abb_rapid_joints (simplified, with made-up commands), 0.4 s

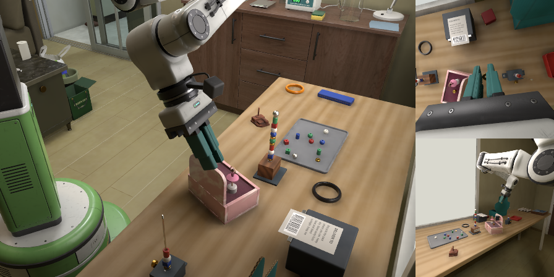R joints 56 105 100 90 -76 -80 87, 292 -582 1010, 27 -40 -88, -83 -56 -1, 13. Torso joints 393. Base. Camera 60 -1052 1413, 36 75 -56, 90 -43 0
MoveAbsJ [56.1,105.2,100.3,90.1,-76.1,-80.4,87.5], v10, fine, tool0;
g_MoveTo 13.0;
Set_torso [393.3];
Set_base [0.0,0.0,0.0];

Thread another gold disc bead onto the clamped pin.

MoveAbsJ [70.2,101.8,100.5,78.4,-74.5,-83.5,85.7], v300, fine, tool0;
g_MoveTo 9.9;
